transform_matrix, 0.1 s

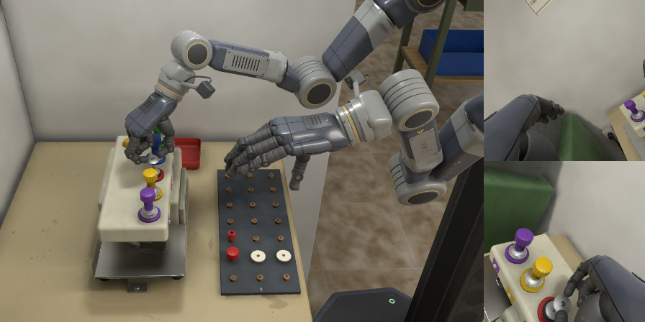R 645 -52 983, -4 10 -99, 91 42 1, 10, tips 17 29 107, 18 63 108, 6 45 63, -10 41 57, -22 41 52. L 467 191 1138, 47 0 -88, -88 -1 -47, 96, tips 15 12 123, 21 -106 124, 4 -106 125, -13 -107 122, -28 -104 102. Base. Camera 610 819 1661, -13 -78 -62, -99 14 4
right matrix: -0.423 0.905 -0.037 0.645 0.900 0.425 0.098 -0.052 0.104 0.008 -0.995 0.983; gripper: 0.010; thumb: 0.017 0.029 0.107; index: 0.018 0.063 0.108; middle: 0.006 0.045 0.063; ring: -0.010 0.041 0.057; little: -0.022 0.041 0.052
left matrix: 0.007 -0.882 0.471 0.467 -1.000 -0.006 0.003 0.191 0.000 -0.471 -0.882 1.138; gripper: 0.096; thumb: 0.015 0.012 0.123; index: 0.021 -0.106 0.124; middle: 0.004 -0.106 0.125; ring: -0.013 -0.107 0.122; little: -0.028 -0.104 0.102
base: 0.000 0.000 0.000

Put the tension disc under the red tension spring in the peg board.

right matrix: -0.423 0.905 -0.038 0.645 0.900 0.425 0.098 -0.051 0.105 0.008 -0.994 1.000; gripper: 0.000; thumb: 0.017 0.034 0.104; index: 0.019 0.056 0.105; little: -0.022 0.042 0.051
left matrix: 0.007 -0.882 0.470 0.467 -1.000 -0.006 0.003 0.191 0.001 -0.470 -0.882 1.137
